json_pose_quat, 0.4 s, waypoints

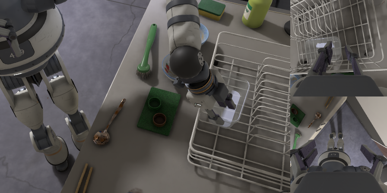R 277 -41 355, 0 0 -100, 0 -100 0, 120. L 495 425 125, 25 44 -86, 57 -79 -24, 38. Camera 739 75 805, -47 24 -85, 45 89 0
{"right": {"position": [0.277, -0.041, 0.355], "rotation": [0.001, 1.000, 0.001, 0.000], "gripper": 0.120}, "left": {"position": [0.495, 0.425, 0.125], "rotation": [0.183, -0.927, -0.268, -0.189], "gripper": 0.038}}

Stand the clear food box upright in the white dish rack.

{"right": {"position": [0.277, -0.041, 0.356], "rotation": [0.001, 1.000, 0.000, 0.000]}, "left": {"position": [0.458, 0.386, 0.179], "rotation": [0.186, -0.926, -0.269, -0.187], "gripper": 0.069}}
